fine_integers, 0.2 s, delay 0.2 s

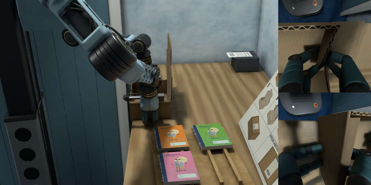R 348 -59 10, 6 41 -91, 13 90 41, 10, tips 19 -11 107, 19 15 109, -19 15 108, -19 -11 106. L 383 147 21, 13 3 -99, 19 98 6, 0, tips 18 -4 123, 19 -18 131, -19 -5 131, -19 9 132. Base. Camera 189 -1175 610, 10 91 -40, 99 -13 -5
34793,-5910,987,2242,30341,6503,1041,1861,-1119,10661,1857,1542,10869,-1857,1514,10848,-1857,-1119,10617,38324,14706,2099,2880,29974,669,0,1828,-359,12277,1857,-1822,13057,-1857,-515,13071,-1857,897,13183,0,0,0

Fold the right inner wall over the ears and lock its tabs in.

34812,-6202,55,2238,30116,7263,1349,1861,-1306,10782,1857,1621,10784,-1857,1463,10749,-1857,-1469,10831,38310,14801,1263,2820,29829,913,0,1861,-1592,11309,1857,-1174,13126,-1857,843,12377,-1857,-855,12352,-5,-14,-7
